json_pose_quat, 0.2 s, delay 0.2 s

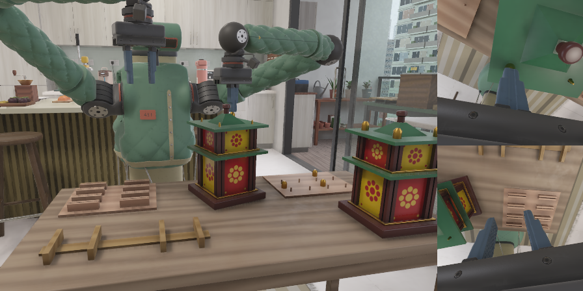R 720 -83 1108, 0 0 -100, 24 -97 0, 40. L 572 193 1018, 1 0 -100, 24 -97 0, 0. Camera 1490 -108 1115, -94 26 -22, 27 96 1
{"right": {"position": [0.720, -0.083, 1.108], "rotation": [0.000, -0.993, -0.121, 0.000], "gripper": 0.040}, "left": {"position": [0.572, 0.193, 1.018], "rotation": [0.001, 0.993, 0.120, 0.007], "gripper": 0.000}}

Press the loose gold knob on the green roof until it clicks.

{"right": {"position": [0.723, -0.082, 1.107], "rotation": [0.000, -0.993, -0.121, 0.001]}, "left": {"position": [0.573, 0.193, 1.024], "rotation": [0.000, 0.993, 0.119, 0.002]}}
